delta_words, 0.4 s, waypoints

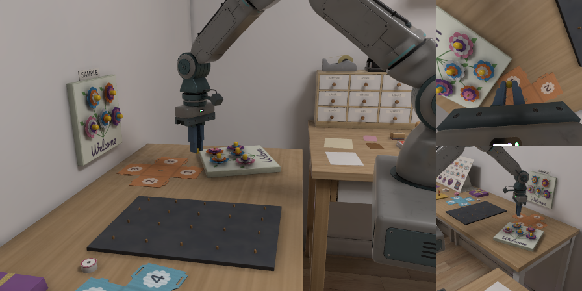R -68 295 988, -1 100 0, -66 0 -75, 13. Base. Camera 1175, -1 28 96, 100 2 0

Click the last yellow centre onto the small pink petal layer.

R right 39 down 7 away 93 tipaway 1 cw 1 close 13 B500500500
